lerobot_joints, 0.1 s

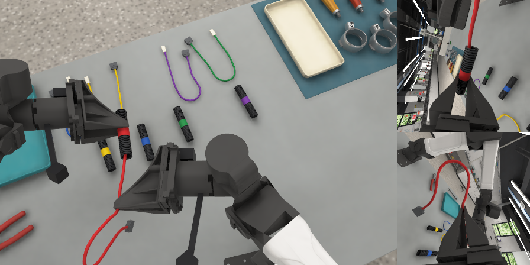R joints 25 -36 142 -2 40 91, 227 -44 276, 23 96 -15, 24 10 97, 3. L joints 28 16 96 14 34 70, 376 -53 229, 1 -94 -33, -19 32 -93, 20. Camera 154 -147 760, 32 -8 -94, -22 -98 1
{"right_j1.pos": 25.5, "right_j2.pos": -36.3, "right_j3.pos": 141.7, "right_j4.pos": -1.7, "right_j5.pos": 39.8, "right_j6.pos": 91.4, "right_grip.pos": 4, "left_j1.pos": 27.9, "left_j2.pos": 16.5, "left_j3.pos": 95.7, "left_j4.pos": 14.0, "left_j5.pos": 34.1, "left_j6.pos": 69.5, "left_grip.pos": 27}

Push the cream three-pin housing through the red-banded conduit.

{"right_j1.pos": 24.2, "right_j2.pos": -33.7, "right_j3.pos": 139.1, "right_j4.pos": -0.7, "right_j5.pos": 37.3, "right_j6.pos": 93.0, "right_grip.pos": 0, "left_j1.pos": 27.8, "left_j2.pos": 16.5, "left_j3.pos": 95.7, "left_j4.pos": 14.0, "left_j5.pos": 34.6, "left_j6.pos": 69.5, "left_grip.pos": 21}
